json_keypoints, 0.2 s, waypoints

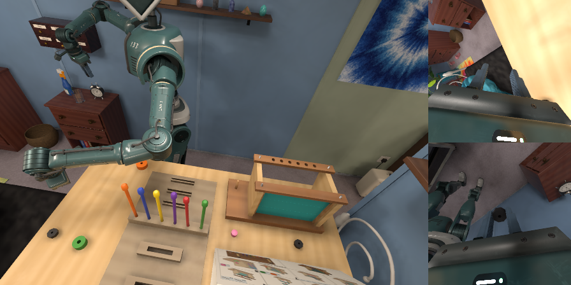R 365 -271 179, -17 -11 -98, 52 -85 1, 27. L 464 382 110, 12 -49 -86, -22 83 -51, 48. Base. Camera 186 960 719, -35 -64 -69, -91 40 9
{"right": {"points": [385.5, -257.9, 296.6, 353.1, -251.4, 178.9, 377.7, -291.4, 179.3]}, "left": {"points": [448.9, 441.0, 213.4, 456.4, 410.1, 92.8, 471.3, 353.3, 127.6]}, "base": [0.0, 0.0, 0.000]}

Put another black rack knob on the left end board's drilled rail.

{"right": {"points": [385.6, -258.0, 296.6, 360.2, -263.0, 179.0, 370.7, -280.0, 179.1]}, "left": {"points": [468.8, 468.0, 214.0, 471.6, 458.2, 89.7, 487.1, 396.2, 113.7]}}
